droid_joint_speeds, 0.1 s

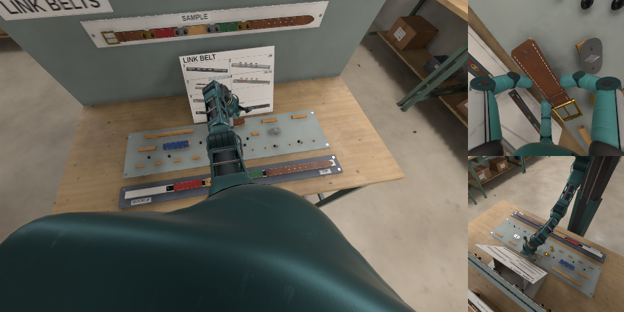R joints -29 48 42 -36 -72 -114, 613 225 23, 0 0 -100, -85 52 0, 47, tips 0 -32 139, 29 17 140, -26 15 139. Torso joints 712. Base. Head 19 62. Camera 91 21 729, 44 15 -89, 33 -95 0

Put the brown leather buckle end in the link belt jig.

[0.00, -0.01, 0.13, 0.02, -0.10, -0.08, 0.78, 0.000, 0.000, 0.000, 0.000, 0.000, 0.000, 0.000, 0.000, 0.000, 0.094, 0.000, 0.000, 0.00, 0.00, 0.00]
